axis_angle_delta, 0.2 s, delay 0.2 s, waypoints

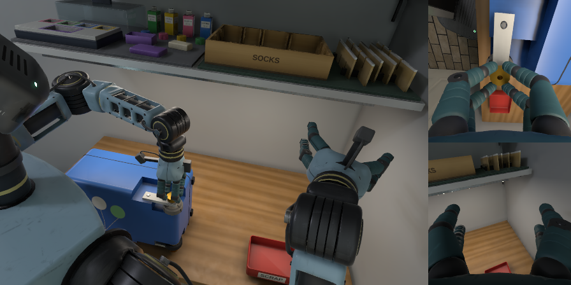R 425 -396 512, 99 5 -10, 4 -99 -11, 112, tips 19 -66 131, 19 66 131, -19 66 131, -19 -66 131. L 366 -49 242, 1 0 -100, 91 41 1, 6, tips 19 11 131, 19 -11 130, -19 -12 131, -19 11 130. Base. Camera -38 -393 774, 72 41 -56, 53 -84 8

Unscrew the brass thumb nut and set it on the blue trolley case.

right position: 0.0 -0.1 0.0; rotation: -0.61 -0.76 0.23 0.1
left position: 0.4 0.3 1.0; rotation: -0.18 -0.19 -0.97 0.2; gripper: 0.5; thumb: 0.0 0.0 0.0; index: 0.0 0.0 0.0; middle: 0.0 0.0 -0.1; ring: 0.0 0.0 0.0
base: 0.0 0.0 0.0
